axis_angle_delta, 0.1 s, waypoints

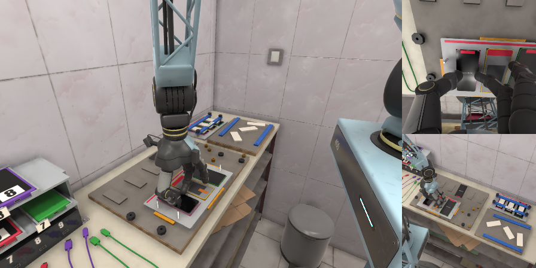R 527 27 52, -1 0 -100, -17 -99 0, 25, tips 0 -26 175, 30 94 176, 0 22 177, -30 94 176. Camera 309 418 447, 33 -84 -43, -93 -37 1

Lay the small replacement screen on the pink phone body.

position: -0.1 0.0 0.0; rotation: -0.45 0.05 0.89 0.7; gripper: 2.2; thumb: 0.0 -0.1 0.0; index: 0.0 1.7 -0.9; middle: 0.0 0.1 0.0; ring: 0.0 1.7 -0.9
